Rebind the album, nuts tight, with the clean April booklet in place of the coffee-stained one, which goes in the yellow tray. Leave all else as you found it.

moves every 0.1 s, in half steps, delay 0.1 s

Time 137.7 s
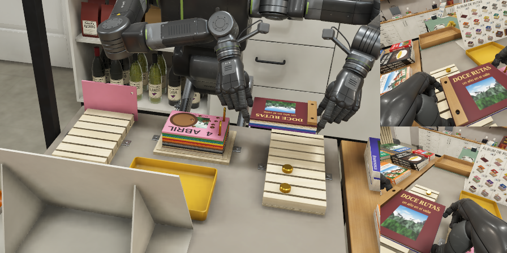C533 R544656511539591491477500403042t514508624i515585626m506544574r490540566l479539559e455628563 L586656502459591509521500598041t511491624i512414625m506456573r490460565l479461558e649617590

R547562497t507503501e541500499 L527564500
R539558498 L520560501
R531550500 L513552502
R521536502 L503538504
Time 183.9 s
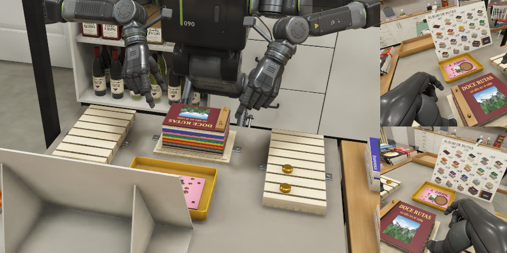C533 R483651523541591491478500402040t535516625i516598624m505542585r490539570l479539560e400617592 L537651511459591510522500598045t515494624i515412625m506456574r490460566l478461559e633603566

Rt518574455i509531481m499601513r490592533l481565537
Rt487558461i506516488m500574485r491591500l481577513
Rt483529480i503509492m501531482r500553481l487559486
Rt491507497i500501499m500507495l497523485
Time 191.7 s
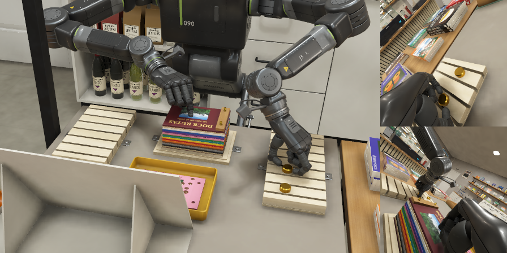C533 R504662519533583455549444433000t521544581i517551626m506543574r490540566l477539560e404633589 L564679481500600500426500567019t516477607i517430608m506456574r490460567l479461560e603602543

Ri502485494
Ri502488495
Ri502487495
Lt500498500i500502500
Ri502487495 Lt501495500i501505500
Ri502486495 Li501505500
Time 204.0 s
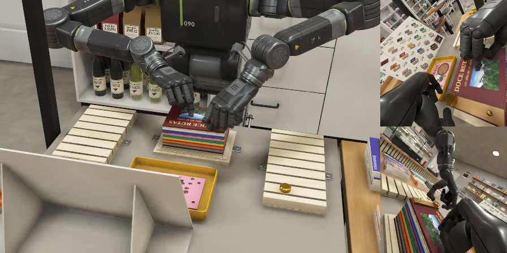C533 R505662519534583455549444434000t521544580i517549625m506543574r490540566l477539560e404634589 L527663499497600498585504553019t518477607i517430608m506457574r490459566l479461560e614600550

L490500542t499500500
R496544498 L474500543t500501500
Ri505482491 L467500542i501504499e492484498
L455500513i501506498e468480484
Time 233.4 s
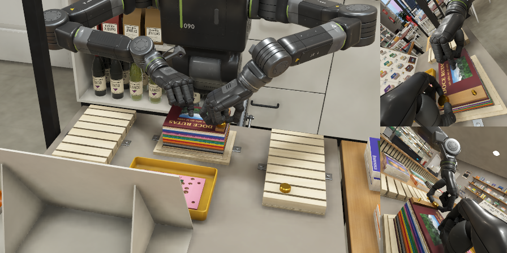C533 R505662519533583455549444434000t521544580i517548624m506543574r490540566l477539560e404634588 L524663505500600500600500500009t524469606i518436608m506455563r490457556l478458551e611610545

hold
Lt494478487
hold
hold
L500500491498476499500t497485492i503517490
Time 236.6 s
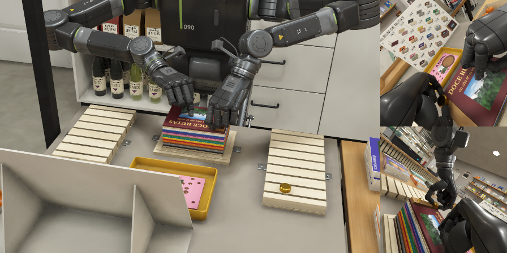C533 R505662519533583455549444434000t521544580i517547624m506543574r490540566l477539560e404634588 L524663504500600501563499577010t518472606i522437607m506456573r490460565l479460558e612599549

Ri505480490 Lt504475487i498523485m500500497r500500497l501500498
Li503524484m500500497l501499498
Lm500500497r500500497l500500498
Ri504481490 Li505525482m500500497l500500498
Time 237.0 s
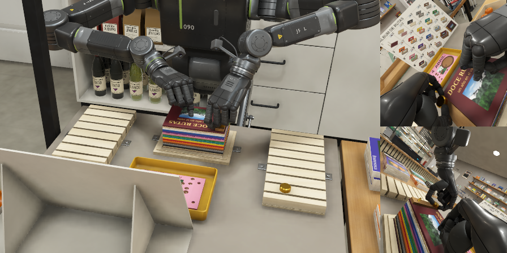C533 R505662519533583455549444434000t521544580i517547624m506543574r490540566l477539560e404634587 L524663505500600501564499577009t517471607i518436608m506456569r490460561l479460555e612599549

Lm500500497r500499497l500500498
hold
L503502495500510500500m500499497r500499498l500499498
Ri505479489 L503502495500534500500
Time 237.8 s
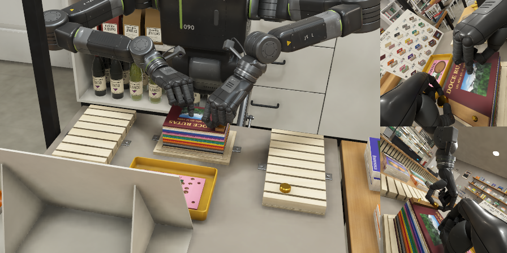C533 R505662519533583454549444434000t521544580i517548625m506543574r490540566l477539560e404634588 L524663504501600501584499555010t522470607i518436608m506455563r490459557l478459551e614603549

L500504496500566500500t497476485r499498499
L500504496499566502500e480530483
L500502496501552503500
L501502494502528501500
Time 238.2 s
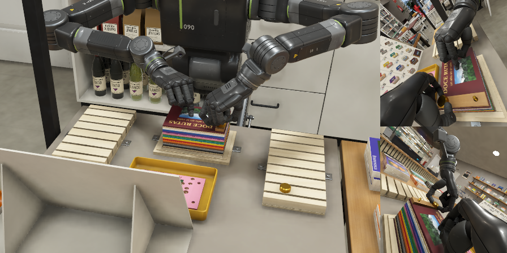C533 R505662519533583455549444434000t521544580i517548625m506543574r490540566l477539560e404634588 L524663504501600500599499514009t525470606i518437608m506455563r490457556l478458550e612609546

L502502492500510500500t495475486i506526482
L500500496500494500500
hold
Lt495476484i506525481
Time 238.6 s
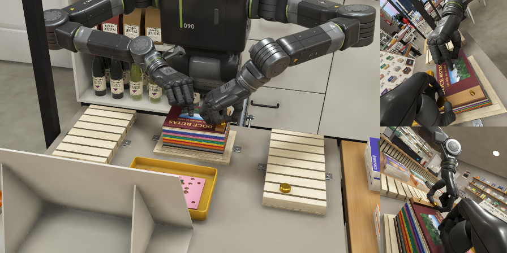C533 R505662519533583455549444434000t521544580i517548625m506543574r490540566l477539560e404634588 L524663505501600500600499503006t524468607i518439608m506455563r489457556l478458550e611610546

hold
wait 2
L499502497
hold
Lt495476484
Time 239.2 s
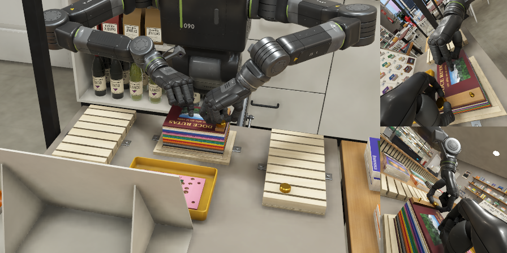C533 R505662519533583455549444434000t521544580i517548625m506543574r490540566l477539560e404634588 L524663506501600500600499505006t523468607i518439608m506455563r489457556l478458550e611610546

hold
Lt497477485i505524482
Lt498488494i503513493
Lt501500500i499500500
L500502491t500501500i499499500
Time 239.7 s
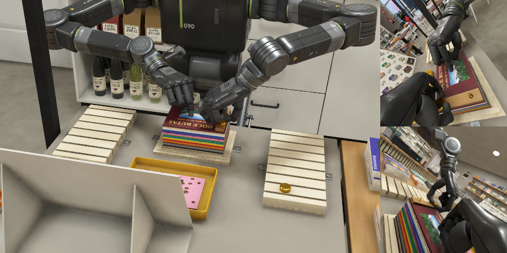C533 R505662519533583455549444434000t521544580i517548625m506543574r490540566l477539560e404634588 L524663506501600500600499505005t522468607i519440608m506455563r489457556l478458550e612610546

Lt500502500i499497500
Ri505478488 Lt499503500i499497500
Lt499504500i499496500
Lt496510499i499491499m500501505r500501502l500501501
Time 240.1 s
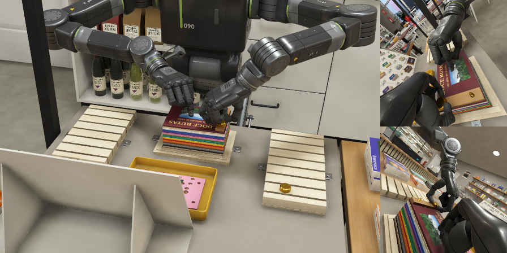C533 R505662519533583455549444434000t521544580i517548625m506543574r490540566l477539560e404634588 L524663506501600500600499505009t523470607i518437608m506455563r489457556l478458550e611610546

Lt494512500i499491499m500501506r500502506l501502505
Ri505478488 Lt494509500m500500506r500502504l501502504
Ri505479489 Lt497501500m500500506r500501506l501501506
Lt500497500m500500505r500501505
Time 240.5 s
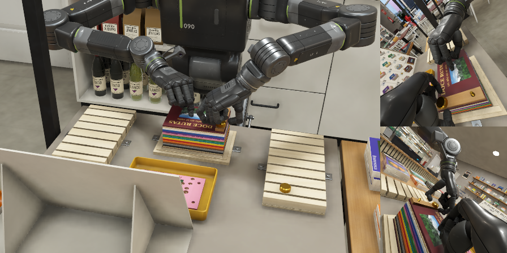C533 R505662519533583455549444434000t521544580i517547624m506543574r490540566l477539560e404634588 L524663505501600500600499505025t517482607i517428608m506456569r490459560l478460554e611610546

Lr500501505l500500504
Ri505478488 Lm500500502r500500502
Lr500500501
hold
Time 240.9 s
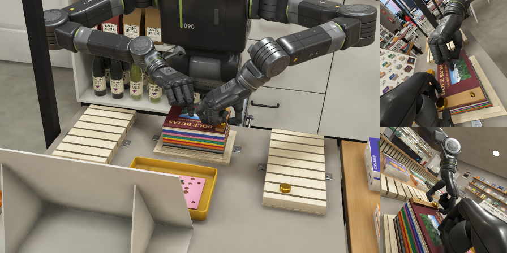C533 R505662519533583455549444434000t521544580i517547624m506543574r490540566l477539560e404634588 L524663505501600500600499505022t517479607i517427608m506456574r490460566l478461559e611610546

L499498497i500501500
L500486496
Ri505477488 L502474492500496500500t500499500
L508468484500480500500
L516470477500458500500
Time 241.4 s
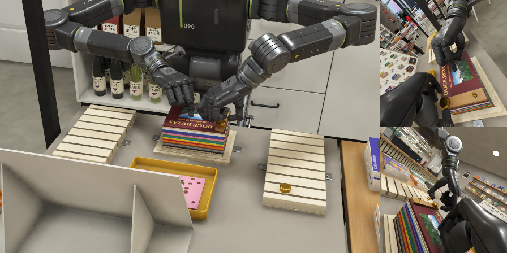C533 R505662519533583455549444434000t521544580i517547624m506543574r490540566l477539560e404634588 L524660504501600500600499507022t517479607i517428608m506456574r490460566l478461559e611609546

Ri505478489 L525482468500438500500e523468521
L534494461500424500500e522462523
Ri505479489 L535500457500416500500
Ri505478489 L533502458500414500500
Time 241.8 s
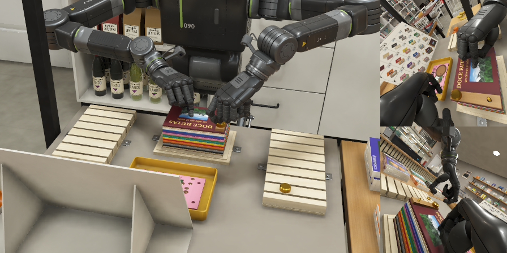C533 R505662518533583455549444434000t521544580i517546624m506543574r490540566l477539560e404634588 L530657498501600501587499549021t517478607i517428608m506456574r490460566l478461559e615603549

Ri505479489 L533502458500414500500
Ri504480490 L534502457500414500500
L534502457500414500500e477476493
L534502457500414500500e466474487
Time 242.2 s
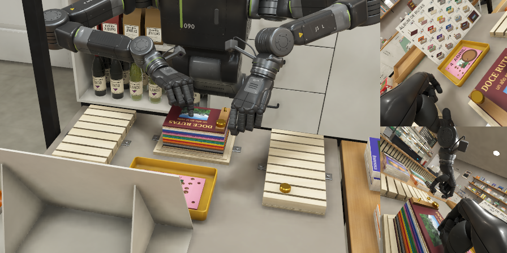C533 R505662518533583455549444434000t521544580i517546624m506543574r490540566l477539560e404634588 L536657491500600501552499585021t517478607i517428608m506456574r490460566l478461559e615598551

Ri504481490 L534502457501414498500
L534502457501414498500
L534504457499414497500
Ri504481490 L534504457499414497500e438492472
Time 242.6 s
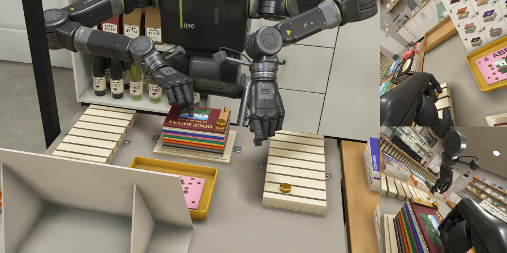C533 R505662519533583455549444434000t521544580i517547624m506543574r490540566l477539560e404634588 L543657481499600501489499599021t517478607i517428608m506456574r490460566l478461559e608594548

L536508456501416498500e431494472
L536514456500420500500
L537532454500436500500
L538550452501454498500
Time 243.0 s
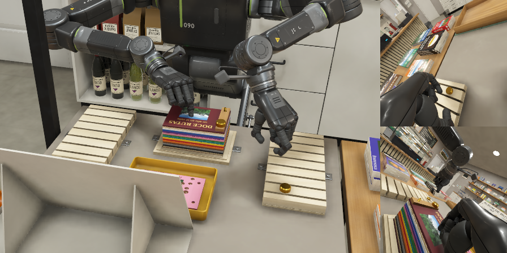C533 R505662519533583455549444434000t521544580i517548624m506543574r490540566l477539560e404634588 L551659473499600500438499578021t517478607i517428608m506456574r490460566l478461559e596593543

Ri504480490 L536560456501474498500
L531560462
L524548472
L516534481
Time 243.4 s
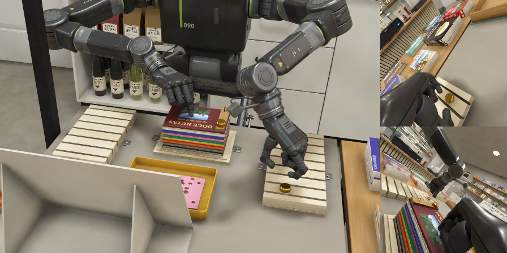C533 R505662519534583455549444434000t521544580i517548624m506543574r490540566l477539560e404634588 L557669465499600501426499567021t517478607i517428608m506456574r490460566l478461559e590601539

L507516490
L502506496
hold
hold
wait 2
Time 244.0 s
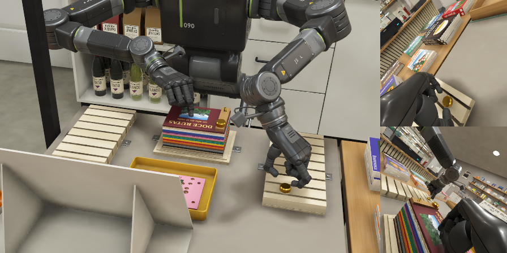C533 R505662519533583455549444434000t521544580i517548624m506543574r490540566l477539560e404634588 L559673463499600500426499567021t517478607i517428608m506456574r490460566l478461559e590604538

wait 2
Ri504481491 L501510498
L504522497t500497499i501503499m500500499r500500499e496502498
L506532496t500498500i500502500m499500500r501500500e496510495
Ri504482491 L505530498t500497499i501503499m500500499
L504520497t499500500i500500501m500500501r500500501
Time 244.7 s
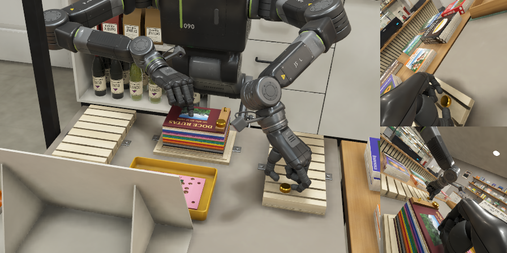C533 R505662519533583455549444434000t521544580i517547624m506543574r490540566l477539560e404634588 L560676463499600500426499567019t517477606i517430607m506456574r490460566l478461559e590605538

Lt500501500
hold
L500500500499500497500
hold
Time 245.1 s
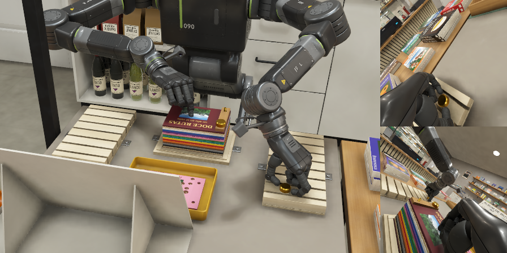C533 R505662519533583455549444434000t521544580i517548624m506543574r490540566l477539560e404634588 L560679462499600500426499567018t517477606i517430608m506456575r490460566l478460559e590607538

hold
Lt500495500i500505500
hold
Li500505500
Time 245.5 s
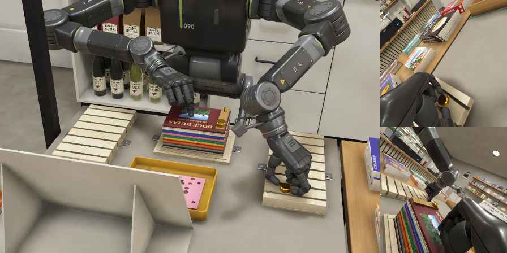C533 R505662519533583455549444434000t521544580i517548624m506543574r490540566l477539560e404634588 L560679463500600500426500567018t517477606i517430608m506456575r490460566l478460559e590607538

Li501505500
Lt500501499i501503498m500500499r500500499
Lt500496498i501506497m500500497r500500497l501500498
Lt501491496i502509495
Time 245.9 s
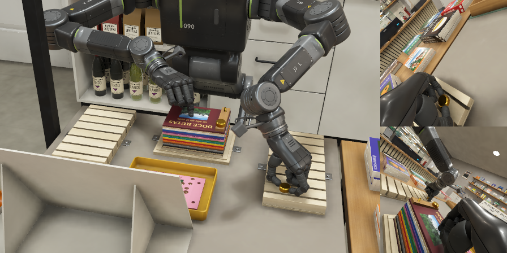C533 R505662519533583455549444434000t521544580i517548624m506543574r490540566l477539560e404634588 L560679463500600500426500567013t517474606i518436608m506456574r490460566l478460559e590607538

Lt501489496m500500497r500500497l501500497
Lt502489496i502512495m500500497r500500497
Lt501489496m500500497r500500497l500500498
Lm500500497r500500497l500500498
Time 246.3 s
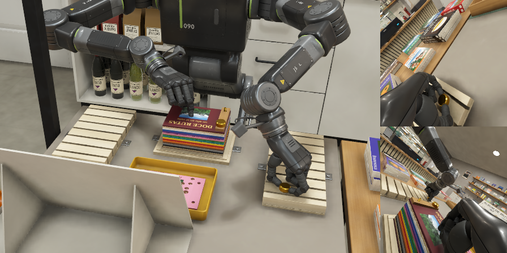C533 R505662519533583455549444434000t521544580i517548624m506543574r490540566l477539560e404634588 L560679463500600500426500567010t518471606i518436608m506456570r490460562l479460556e590607538

Lm500500497r500500497l500499498
hold
Lm500500497r500499497l500499498
hold
L498498499m500500497l500499498
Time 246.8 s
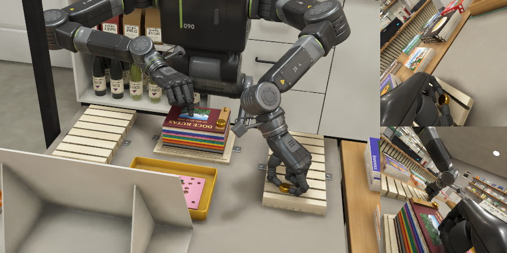C533 R505662519533583455549444434000t521544580i517548625m506543574r490540566l477539560e404634588 L560679463500600500426500567010t518471606i518436608m506456566r490460558l479459553e590607538

Ri504482491 L498488499
L497474501m500499498r500499499l500499499
L491456518
Ri504481491 L479442536
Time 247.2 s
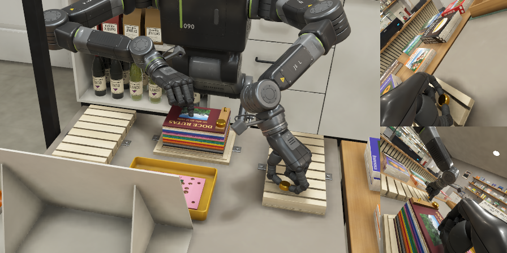C533 R505662519534583455549444434000t521544580i517548625m506543574r490540566l477539560e404634588 L560677463500600500426500567010t518471606i518436608m506456563r490459557l478458551e590606538

L468436558r499498499e515452514
L460438574e514452516
L455444583e512454520
Ri504482492 L453446584502500501500e503458515
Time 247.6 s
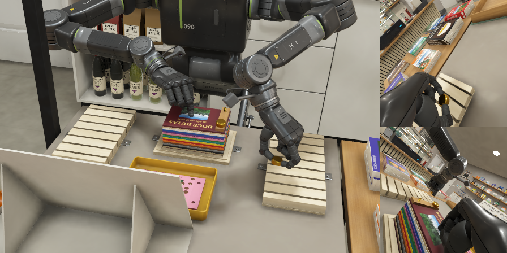C533 R505662519533583455549444434000t521544580i517548624m506543574r490540566l477539560e404634588 L554665473500600499426501567010t518471606i518436608m506455562r490457556l478458551e593597541

L450460589e498464513
Ri503483492 L448474592e493470510
Ri504482492 L445486593e486474506
L446496596e477480502
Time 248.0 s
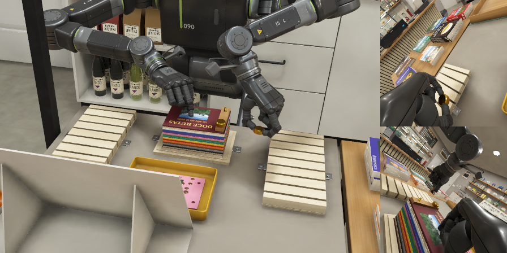C533 R505662519533583455549444434000t521544580i517547624m506543574r490540566l477539560e404634588 L545657491500600499426501567010t518471606i518436608m506455562r490457556l478458551e594589544

Ri503484493 L445502598503498499500
L445502598
L447504590
L455506578
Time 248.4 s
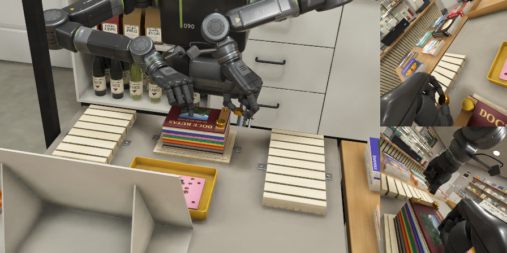C533 R505662519533583455549444434000t521544580i517547624m506543574r490540566l477539560e404634588 L536656508500600499426501567010t518471606i518436608m506455562r490457556l478458551e589586544

L470514550
Ri503485493 L485518524
L495514506502500501500
hold
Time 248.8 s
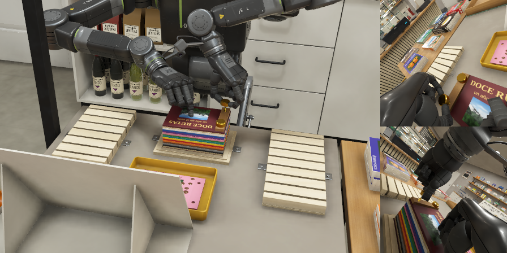C533 R505662519533583455549444434000t521544580i517548624m506543574r490540566l477539560e404634588 L528658522500600500426501567010t518471606i518436608m506455562r490457556l478458551e583586543

Ri503483492 L501502498
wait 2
Ri503482492
hold
Ri503481491 L503502495
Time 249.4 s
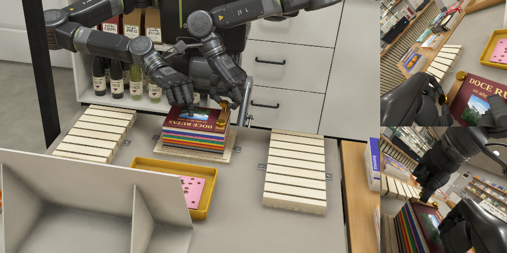C533 R504662519533583455549444434000t521544580i517549625m506543574r490540566l477539560e404634588 L528659522500600500426500567010t518471606i518436608m506455562r490457556l478458551e583586543

Ri504482492
hold
hold
L501504498e497498501
Ri503483492 L503508499e499496502
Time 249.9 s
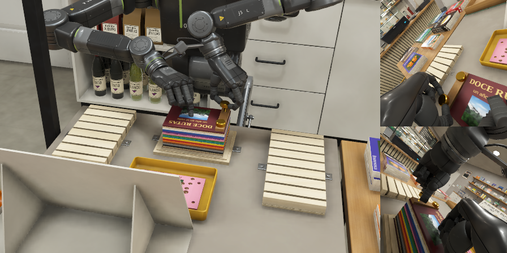C533 R505662519533583455549444434000t521544580i517548624m506543574r490540566l477539560e404634588 L528659522500600500426500567010t518471606i518436608m506455562r490457556l478458551e583586542

Ri503484492 L503512499
L503512499
Ri503482492 L501510498
Ri503481491 L502508496
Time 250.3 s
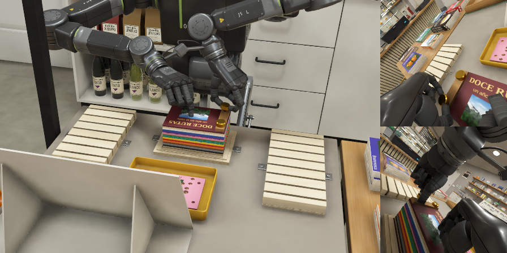C533 R504662519533583455549444434000t521544580i517549625m506543574r490540566l477539560e404634588 L529661522500600500425500567010t518471606i518436608m506455562r490457556l478458551e583586542

hold
L501502498
hold
Ri504482491
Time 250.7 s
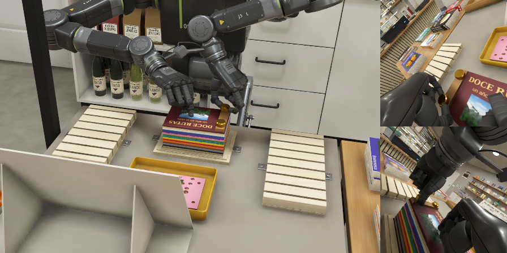C533 R504662519533583455549444434000t521544580i517548625m506543574r490540566l477539560e404634588 L529662522500600500426500567009t518470606i518437608m506455562r490457556l478458551e583587542

hold
L502500496500522500500t499491496i502513493
Ri504481490 L502502496500560500500
L503502495500592500500e580500519
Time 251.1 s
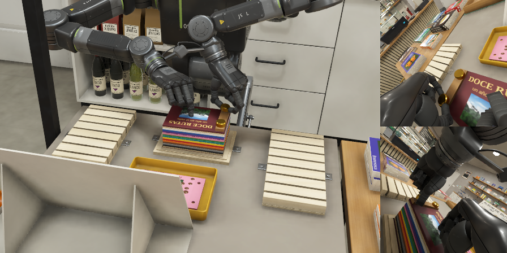C533 R505662519534583455549444434000t521544580i517549625m506543574r490540566l477539560e404634588 L529662522500600500429500570009t518470606i518436608m506455562r490457556l478458551e584587542

L503500495502606501500
Ri505479490 L503500495500608500500e606512534
L503500495499608502500
Ri504480490 L503500495499608502500
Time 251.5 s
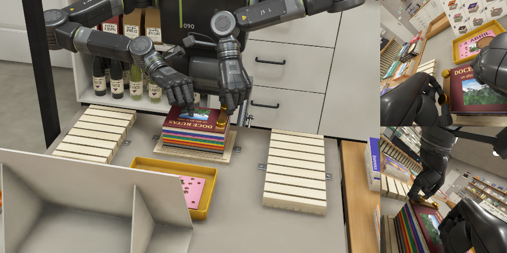C533 R505662519534582455549443434000t521544580i517549625m506543574r490540566l477539560e404634588 L529662522500600500487500599009t518470606i518437608m506455562r490457556l478458551e601588547

Ri504480491 L503500495500606500500e590532544
L500500496500600500500
L500500496501588503500
Ri504482492 L500500496501580503500t499492497i502512493
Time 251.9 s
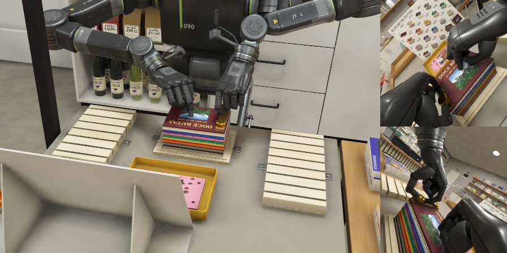C533 R505662519533583455549444434000t521544580i517548624m506543574r490540566l477539560e404634588 L529662521501600500556499583009t518470606i518436608m506455562r490457556l478458551e618594554

L500500496501560503500t500496499i501506497e518514509
L502500496499530502500t500501500i500501500
L502500496i500499500
Lt500502500i500499500
